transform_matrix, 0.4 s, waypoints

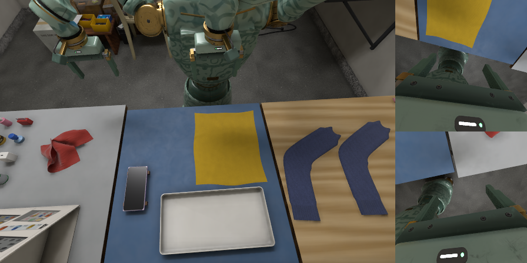R 323 -426 1002, 0 0 -100, 0 -100 0, 110. L 411 -38 1048, 0 0 -100, 0 -100 0, 110. Base. Camera 810 -113 1453, -46 2 -89, 8 100 -2
right matrix: 1.000 0.000 0.001 0.323 0.000 -1.000 -0.004 -0.426 0.001 0.004 -1.000 1.002; gripper: 0.110
left matrix: 1.000 0.000 -0.005 0.411 0.000 -1.000 0.000 -0.038 -0.005 0.000 -1.000 1.048; gripper: 0.110
base: 0.000 0.000 0.000

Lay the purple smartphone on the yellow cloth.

right matrix: 1.000 0.000 0.001 0.323 0.000 -1.000 -0.004 -0.427 0.001 0.004 -1.000 1.002
left matrix: 1.000 0.000 -0.004 0.410 0.000 -1.000 0.001 -0.039 -0.004 -0.001 -1.000 1.048
base: 0.030 0.030 -0.060
